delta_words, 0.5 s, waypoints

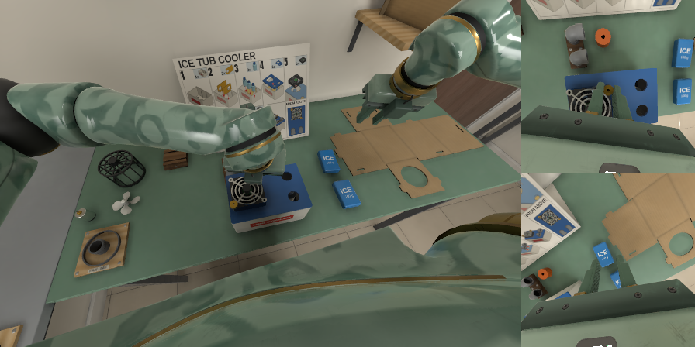R 275 304 349, 3 94 33, 99 1 -12, 30. L -7 363 230, 3 94 35, 100 0 -9, 16. Base. Camera 519, 0 85 52, 100 0 0

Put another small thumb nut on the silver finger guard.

R right 0 L left 1 away 1 tipaway 0 close 16 B500500500
